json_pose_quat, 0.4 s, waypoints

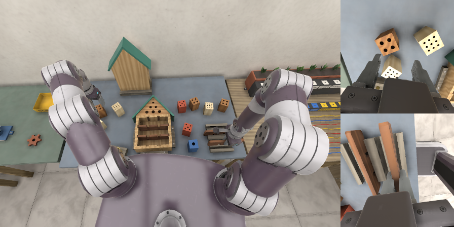R 320 -263 941, 1 0 -100, -99 -17 -1, 13. L 462 492 977, 0 0 -100, -1 -100 0, 65. Base. Camera 8 8 1750, 49 5 -87, 11 -99 0
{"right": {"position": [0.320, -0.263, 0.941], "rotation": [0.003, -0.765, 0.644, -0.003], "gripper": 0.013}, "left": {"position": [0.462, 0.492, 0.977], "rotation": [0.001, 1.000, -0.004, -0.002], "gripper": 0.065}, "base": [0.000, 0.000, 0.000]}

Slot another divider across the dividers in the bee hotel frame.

{"right": {"position": [0.326, -0.182, 0.976], "rotation": [-0.007, -0.850, 0.527, 0.012], "gripper": 0.000}, "left": {"rotation": [0.000, 1.000, -0.004, -0.001]}}
